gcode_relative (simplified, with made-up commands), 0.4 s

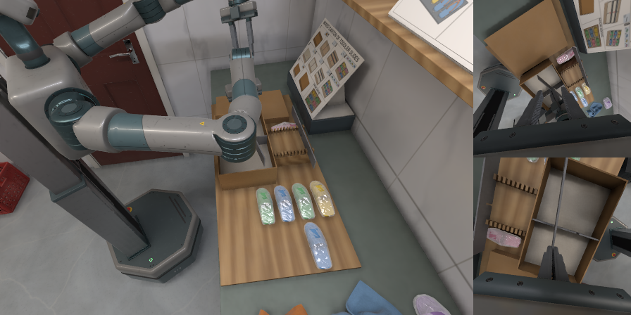R 594 -282 988, 0 0 -100, -94 34 0, 3. L 694 -164 1189, -14 -37 -92, 61 -77 21, 48. Base. Camera 169 -900 1631, 33 56 -76, 81 -58 -8

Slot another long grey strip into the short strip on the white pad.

T1 G91 G1 X6.6 Y-3.4 Z-17.7 A-0.1 B-0.3 C-6.6 S0.0
